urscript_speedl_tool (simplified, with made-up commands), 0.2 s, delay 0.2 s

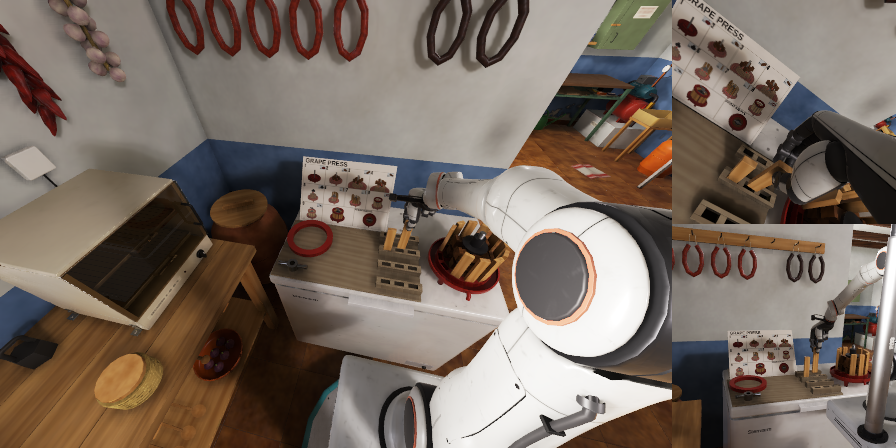R 267 585 562, 0 100 1, 22 -1 98, 8, tips 21 52 176, 33 82 178, 9 82 177, -15 61 80, -31 59 73. Base. Head 12 46. Camera 1636, 0 72 69, 100 0 0

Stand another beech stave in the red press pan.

speedl(in_tool([-0.154, -0.029, -0.009, -0.02, 0.02, 0.99]), a=5)
rq_move(255)
set_thumb([0.000, 0.000, 0.000])
set_index([0.000, 0.000, 0.000])
set_middle([0.000, 0.000, 0.000])
set_ring([0.000, 0.000, 0.000])
set_little([0.000, 0.000, 0.000])
set_base([0.000, 0.000, 0.00])
set_head([0.00, 0.00])
